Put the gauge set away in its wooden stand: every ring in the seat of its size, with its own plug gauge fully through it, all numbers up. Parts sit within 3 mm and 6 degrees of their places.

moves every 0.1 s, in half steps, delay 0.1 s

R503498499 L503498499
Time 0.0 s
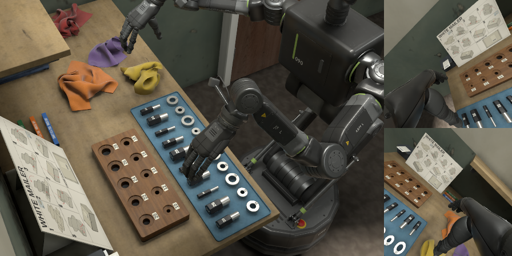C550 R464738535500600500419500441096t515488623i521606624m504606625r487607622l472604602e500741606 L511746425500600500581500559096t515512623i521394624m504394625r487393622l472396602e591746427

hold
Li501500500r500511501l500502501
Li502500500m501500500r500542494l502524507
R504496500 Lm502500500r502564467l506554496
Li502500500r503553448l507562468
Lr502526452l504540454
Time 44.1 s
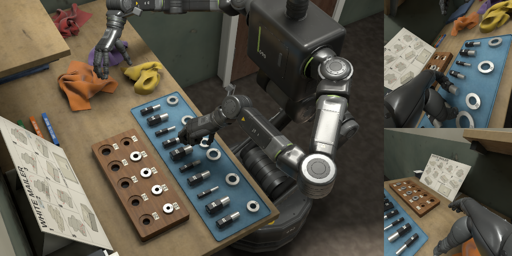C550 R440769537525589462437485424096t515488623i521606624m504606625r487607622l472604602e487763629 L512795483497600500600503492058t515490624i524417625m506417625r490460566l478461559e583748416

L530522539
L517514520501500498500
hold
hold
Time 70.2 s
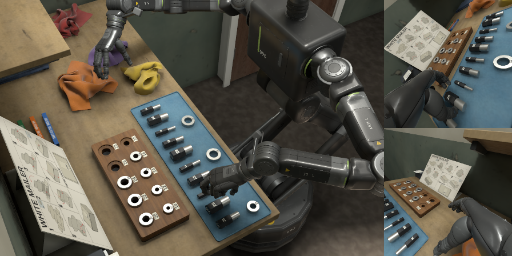C550 R440769537525589462437485424096t515488623i521606624m504606625r487607622l472604602e487763629 L532792430498600500600502493056t515489624i524417626m507418625r490459566l478461560e637736415

L601522485
L572526489
L548524492
L522514495
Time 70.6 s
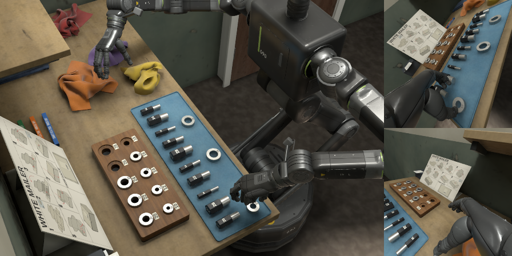C550 R440768537525589462437485424096t515488623i521606624m504606625r487607622l472604602e487763629 L550796428498600500600502492056t515489624i524417626m507418625r490459566l478461560e651730422

hold
L500500500
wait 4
L499498502
hold
hold
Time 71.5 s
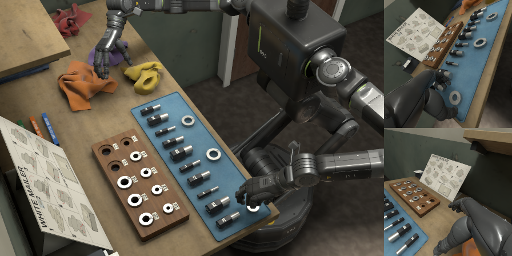C550 R440768537525589462437485424096t515488623i521606624m504606625r487607622l472604602e487763629 L552798427498600500600502492056t515489624i524417626m507418625r490459566l478461560e651729423

hold
L498516499500502500500t500495500i500505500m500505500
L498534499
L498540499i500505500m500505500
L501532498t500496500i500505500m500505500
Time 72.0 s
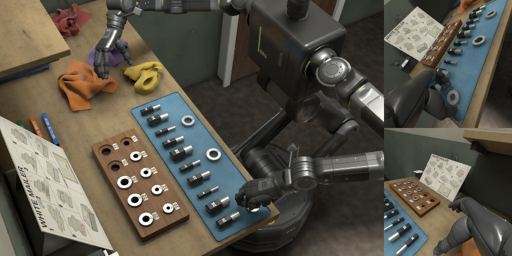C550 R440768537525589462437485424096t515488623i521606624m504606625r487607622l472604602e487763629 L551803427498600500600502491047t515484624i524422626m507423626r490459566l478461560e650730421

L500518500t500496500i500506500m500505500
Lt500496500i500506500m500505500
Lt500496500i500506500m500505500
Lt500496500i500506500m500505500
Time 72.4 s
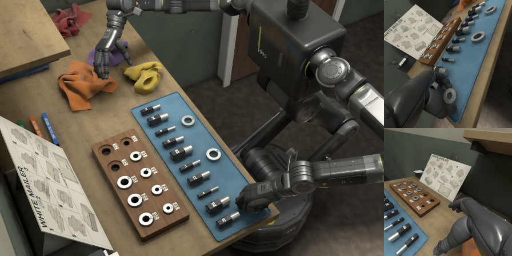C550 R440768537525589462437485424096t515488623i521606624m504606625r487607622l472604602e487762629 L551806427498600500600502491037t515481624i524429626m507428626r490459566l478461560e649731421

Lt500501500i500506500m500501500
Lt501494499i499504499m500503499
Lt502481496i498508498m499508497r500500498l501499498
L502496501t502475494i498509497m499511496r500500497
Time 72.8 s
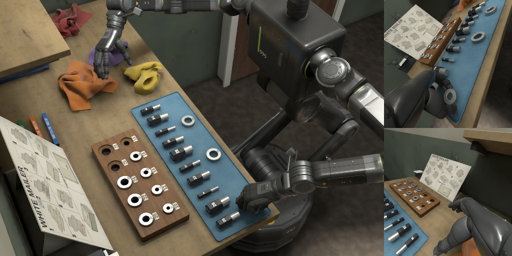C550 R440769537525589462437485424096t515488623i521606624m504606625r487607622l472604602e487763629 L551806427498600500600502491034t515480624i524431626m506430625r490459565l479461559e649731421

L500486500t502477494l501499497
L497470501t502477494i499512497m500512496r500500497l501500497
L488452507r500500497
L474440516t501478494l500500498
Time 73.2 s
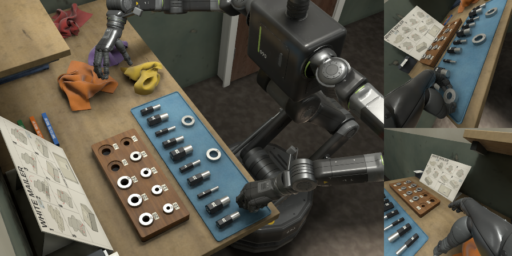C550 R440768537525589462437485424096t515488623i521606624m504606625r487607622l472604602e487763629 L551801427498600500600502492032t515478624i524431625m506430625r490459562l479460556e650730421

L447438532t501474493i498513497m500513496r500500497l500500498
L420446546t502471491i498514496m500515495l500500498
L400466558t503468490i497516495m499516494r500499497l500499498
L391484563l500499498e375544459
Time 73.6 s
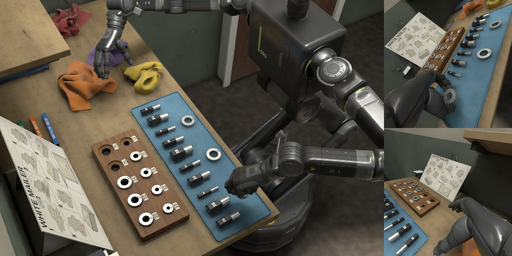C550 R440768537525589462437485424096t515488623i521606624m504606625r487607622l472604602e487762629 L537791435498600500600502491032t514478624i524432625m506431626r490460559l479460553e638736416

L389494564r500499498
L389496564499500502500m500516494r500499498l500499499
L388498566
L389498564
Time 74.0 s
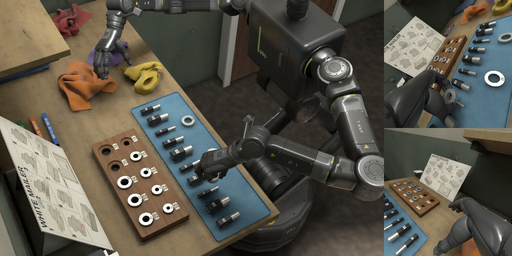C550 R440769537525589462437485424096t515488623i521606624m504606625r487607622l472604602e487762629 L514791448498600500600502491032t514478624i524432625m505431625r490458556l478459552e610745411

L391496565r499499499l500499499e366522515
L391496565e370516525
L391496565e372512533
L391498565e376512544
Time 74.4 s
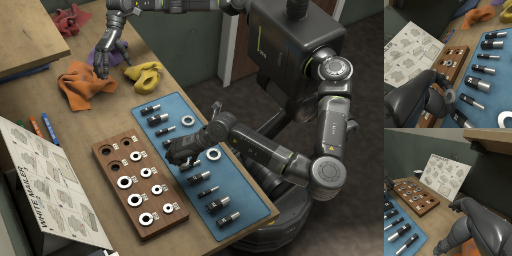C550 R440769537525589462437485424096t515488623i521606624m504606625r487607622l472604602e487762629 L492790461498600500600502491032t514478624i524432625m506431625r490457556l478458551e583748416

L391498565e383508552
L390496562e390502562
L392500561e395500569
L394500562e401498574
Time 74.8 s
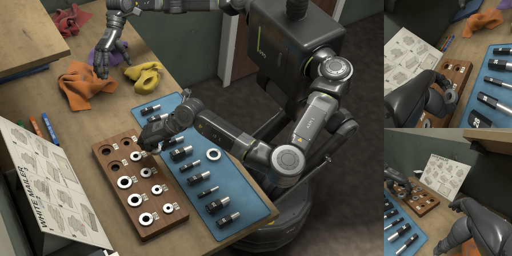C550 R440769537525589462437485424096t515488623i521606624m504606625r487607622l472604602e487762629 L469791474499600500600501491032t514478624i524432625m506431625r490457556l478458551e561749428

L404510556e414502576
L417520546e432506571
L440526531
L461524521
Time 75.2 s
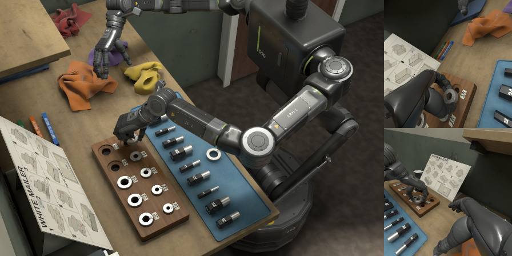C550 R439769537525589462437485424096t515488623i521606624m504606625r487607622l472604602e487762629 L452794484499600500600501491032t514478624i524432625m506431625r490457556l478458551e546750442

L483514507
hold
hold
Lt502468489
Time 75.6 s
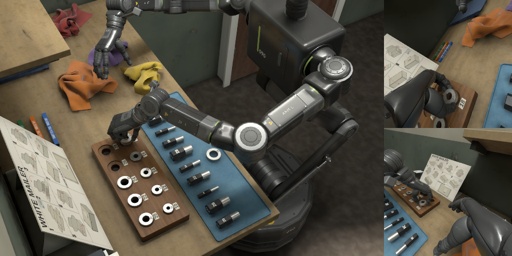C550 R440769537525589462437485424096t515488623i521606624m504606625r487607622l472604602e487762629 L450796485498600500600502491032t514478624i524432625m506431625r490457556l478458551e544751444

L503498499
hold
hold
L504496497
hold
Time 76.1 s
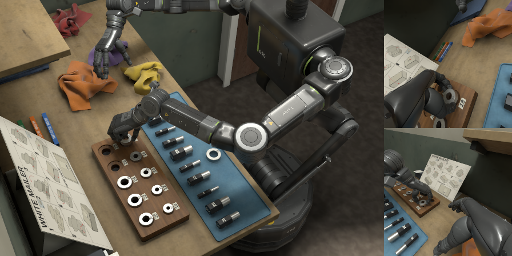C550 R440769537525589462437485424096t515488623i521606624m504606625r487607622l472604602e487762629 L450796485498600500600502491032t514478624i524432625m506431626r490457556l478458551e544751444

hold
hold
L503498499
L504502502
L503506504
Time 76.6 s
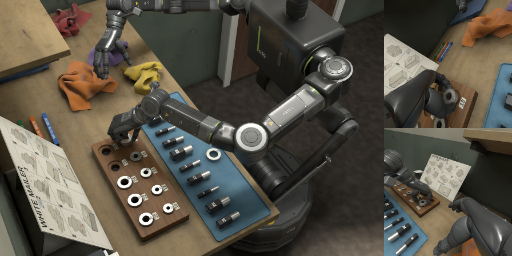C550 R440769537525589462437485424096t515488623i521606624m504606625r487607622l472604602e487762629 L450797485498600500600502491032t514478624i524432625m506431626r490457556l478458551e545751444

L503508504
L502508501
L502508501
L502506501
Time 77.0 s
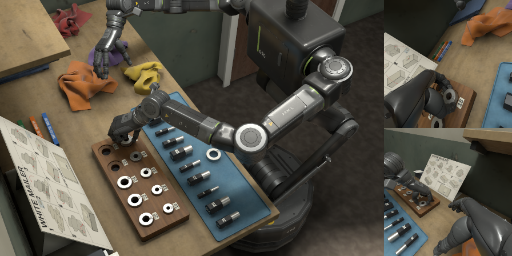C550 R440769537525589462437485424096t515488623i521606624m504606625r487607622l472604602e487762629 L450799485498600500600502491032t514478624i524432625m506431626r490457556l478458551e544752445

hold
L504500500
hold
L503500499
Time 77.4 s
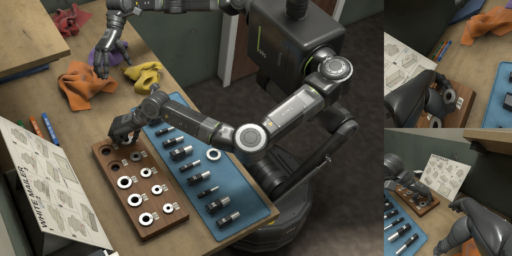C550 R440769537525589462437485424096t515488623i521606624m504606625r487607622l472604602e487762629 L450799485498600500600502491032t513478624i524432625m506430626r490457556l478458551e544752445

Lt502476494i499512497m500512496
Lt501492499i500504499m500504499
L503500499500496500500t500501500i500499500m500499500
L503500499500494500500t500501500i499499500m500499500
Lt500502500i499498500m500499500
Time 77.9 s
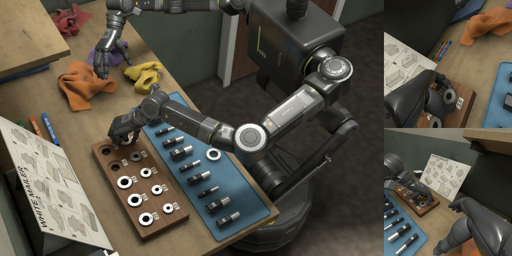C550 R440769537525589462437485424096t515488623i521606624m504606625r487607622l472604602e487762629 L449799485498600500600502493035t513479624i524430626m506429626r490457556l478458551e544752445

L504500500501496503500t500502500i499498500m500498500
L504498500501494503500t501505500i500494500m500495500r500501502l500501501
L508486502500496500500t502511500i500489500m500489499r501503503l501503503
L513472504t502518500i500486500m500487499r500500505l501503504
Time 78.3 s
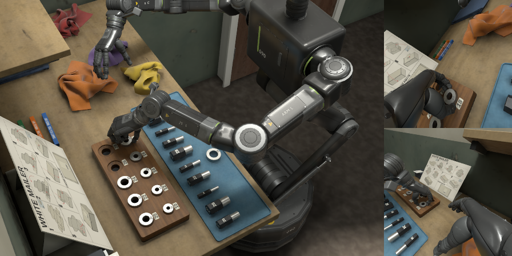C550 R440769537525589462437485424096t515488623i521606624m504606625r487607622l472604602e487762629 L450799485498600500600502497041t513482624i523426626m506425626r490458556l478458551e544752445

L534460517t502512500r500501504l500501504
L561462530t501504500r500500507l500500503e518488471
L587472545500502500500m501499500r500501505e526494466
L603486553500504500500t500498500r500500504l501500502e528502469
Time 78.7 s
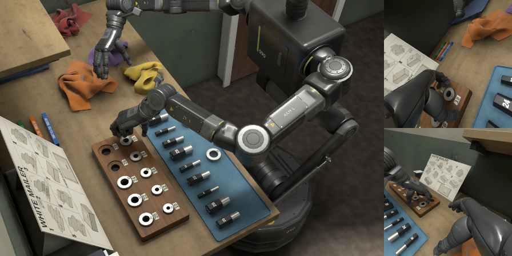C550 R440769537525589462437485424096t515488623i521606624m504606625r487607622l472604602e487762629 L458793490498600500600502496066t515495624i523414626m506414625r490460563l478460556e548750440

L611496559e527510476
L611500559500504500500r500500501l500500502e522514482
L611502561l500500502e514516489
L610504558501504498500e509516495
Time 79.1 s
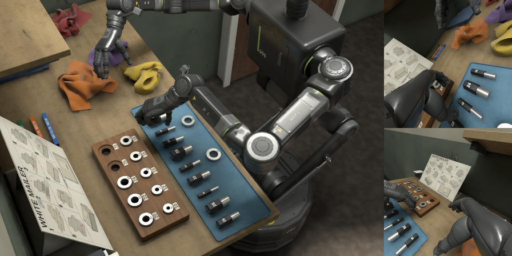C550 R440769537525589462437485424096t515488623i521606624m504606625r487607622l472604602e487763629 L479792501497600500600503494065t515493624i523414626m507414625r490460566l478460558e553753435

L601512554e505520503
L589522546e505524507
L566526534
L542522523
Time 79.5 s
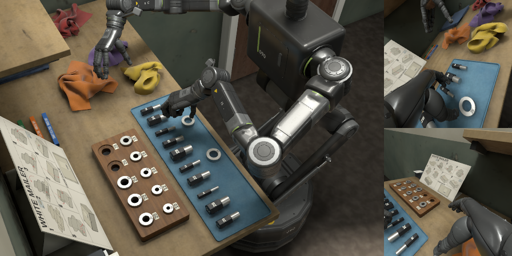C550 R440768537525589462437485424096t515488623i521606624m504606625r487607622l472604602e487762629 L498795511497600500600503493065t515493624i523414626m507414625r490460566l478460559e554757436

L522514511
L507504504500502500500
hold
hold
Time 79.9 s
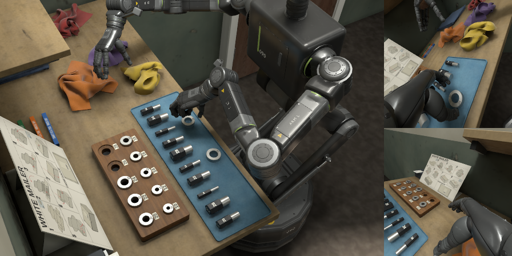C550 R440769537525589462437485424096t515488623i521606624m504606625r487607622l472604602e487762629 L501798513497600500600503492065t515493624i523414626m507414625r490460566l478460559e554759436

hold
L504516497498500499500t500494500i500504500m500505500
L504532497
L505540498m500505500
L503530499t500495500i500504500m500505500
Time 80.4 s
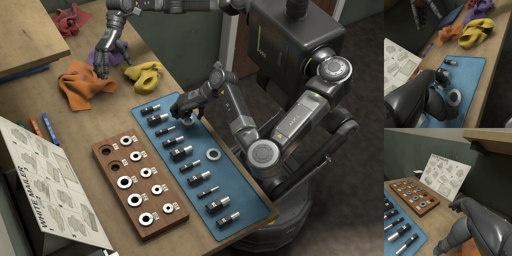C550 R440769537525589462437485424096t515488623i521606624m504606625r487607622l472604602e487762629 L501802513498600500600502492056t515489624i523417626m507418625r490460566l478460559e556762437

L503518499t500496500i500504500m500505500
L503506499t500496500i500504500m500505500
Lt500496500i500505500m500505500
Lt499496500i500505500m500505500
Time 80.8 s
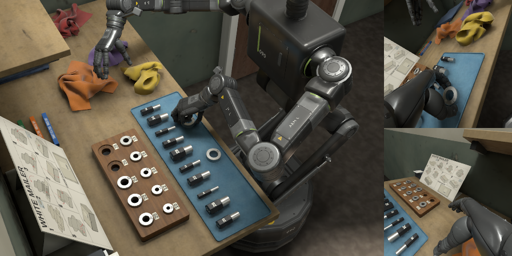C550 R440769537525589462437485424096t515488623i521606624m504606625r487607622l472604602e487762629 L501806513498600500600502492047t516484624i523421626m507423625r490460566l478460559e556763437

Li500506500m499500500
Lt500499500i500502500m500501500
Lt501488498i500506499m500506498r500500499l501500499
L503496499t502476495i499512497m500513496r500500497l501500498
L503486499t503468491i499516496m499516495
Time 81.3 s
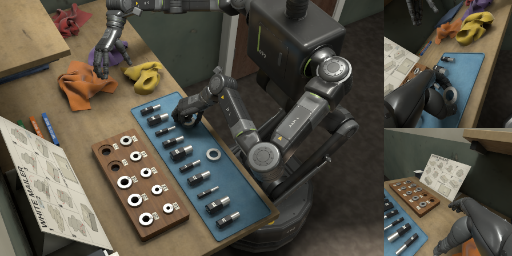C550 R440769537525589462437485424096t515488623i521606624m504606625r487607622l472604602e487762629 L502806513498600500600502492042t515482624i524425626m507425625r490460565l479460558e556763437

L499470497r500500497l501500497
L492450489t503468490i498516496m499516495r500500497
L479438479t503468491l500500498e490456488
L457436457r500500497l500500498e497450479
